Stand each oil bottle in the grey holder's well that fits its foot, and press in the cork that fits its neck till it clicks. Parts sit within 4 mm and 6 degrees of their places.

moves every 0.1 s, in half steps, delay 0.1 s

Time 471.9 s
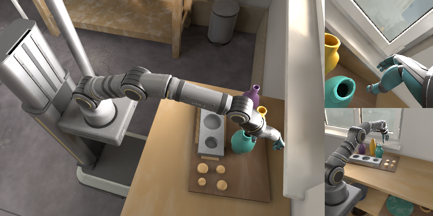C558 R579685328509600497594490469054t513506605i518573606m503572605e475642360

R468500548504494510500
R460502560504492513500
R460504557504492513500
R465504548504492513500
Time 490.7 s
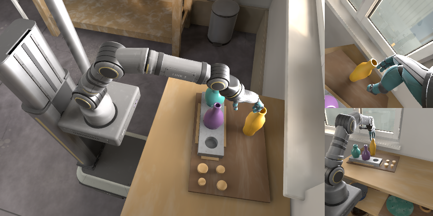C558 R572676357510600499599490489050t512508604i518570605m503571605e464628368

R587504510499502499500
R552508507
hold
hold
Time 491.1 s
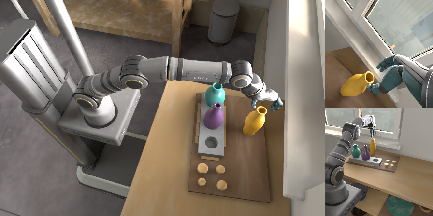C558 R584677359510600499599490488050t512508604i518570605m503571605e475639368

hold
hold
R499522499t500502500i500499500m500499500
R497544500t500506500i500497500
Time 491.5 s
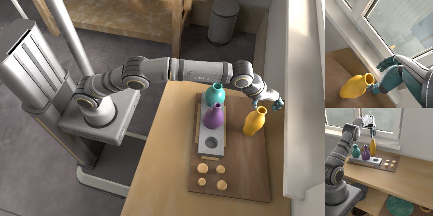C558 R584677359510599499599490488050t512508604i518570605m503571605e475639368

R497554500t501514499i500492500m500496500
R497546500t500505500i500496500m500496500
R499528499t500504500i500495500m500495500
R499514499t500496500i500495500m500495500
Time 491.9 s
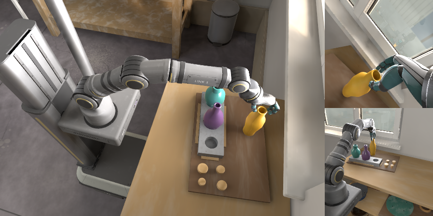C558 R584685359510599499599490488036t513516604i518564605m503566605e475639368

Rt500497500i500495500m500495500
Ri500495500m500496500
Ri500501500m500496500
Rm500496500
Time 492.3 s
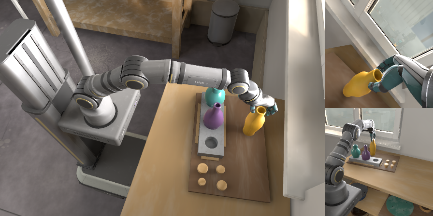C558 R584686359510599499599489488034t513513604i518560605m503560605e475639368

Rm500496500
Rt500501500i500499500m500501500
Rt501511499i500492499m500498499
Rt501516498i500489498m500496499
Rt501511498i500492498m500496499
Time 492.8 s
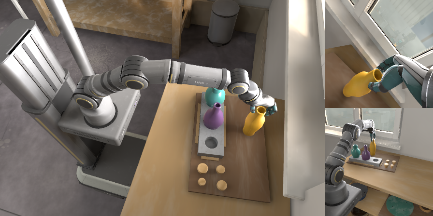C558 R584686359510599499599490488032t513515604i518560605m503559605e475639368

Rt501513498i499491498m500496499
R499494499t501517496i499488497m500494498
R497486497500502497500
R488472492499504496500t501519496i500486497m501492498
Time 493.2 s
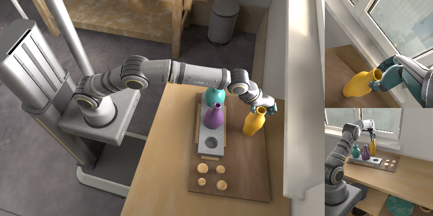C558 R584686359510599499599490488029t513517604i518559605m503558605e474638368

R474454486498506491500t502520495i500486496
R455444476498508489500t502523493i499484495m501492497
R434440468498508486500t502526492i499483494m500491497
R412446461497508484500t502527491i499482494
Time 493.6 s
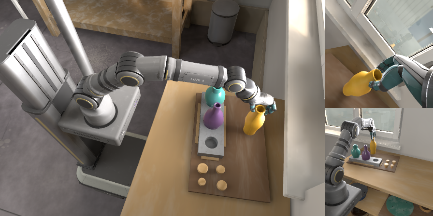C558 R581681357514599497598486485028t513517604i518558605m504557605e470633368

R395458457497510484500
R382472458497510484500
R376482461497510484500
R371490467497510484500
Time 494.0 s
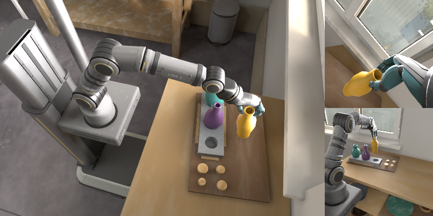C558 R564673350524597494595475480028t513517604i518558605m503557605e449619370

R370496474497512484500
R375502483496510487500
R383508489496510487500
R403508493496508490500
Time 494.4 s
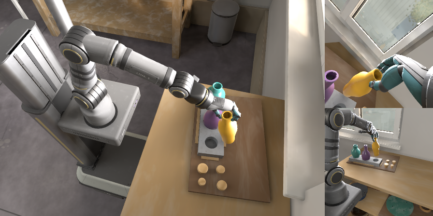C558 R546672347532594492591467476028t512517604i518558605m503557605e434614375

R429508496498506491500
R455506498499504496500
hold
R490502498
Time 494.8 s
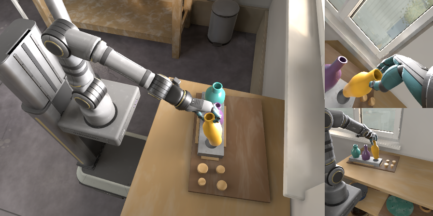C558 R532674346536592489588462473028t512517604i518558605m503557605e422613380

hold
hold
hold
hold
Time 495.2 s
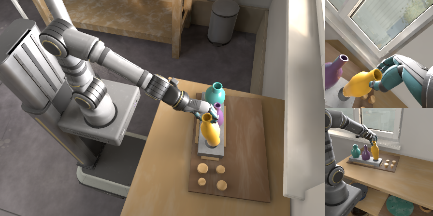C558 R532674346536593489588462473028t512517604i518558605m503557605e422613380

Rt504527491
hold
hold
R501506499501500501500
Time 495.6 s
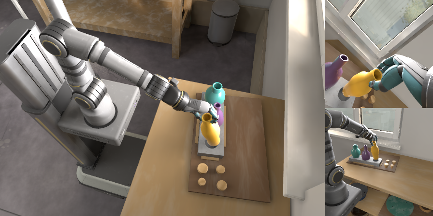C558 R532674346536593489588462473028t514517604i518558605m503557605e422613380

R503514497
R500520497
R499522499500500503500
R496518498
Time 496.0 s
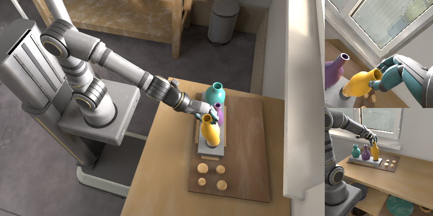C558 R532676346535593489589463472028t514517604i518558605m503557605e423613379

R496514498
R497510500501500501500t501527491
R501510499503500503500
R511508498504500510500
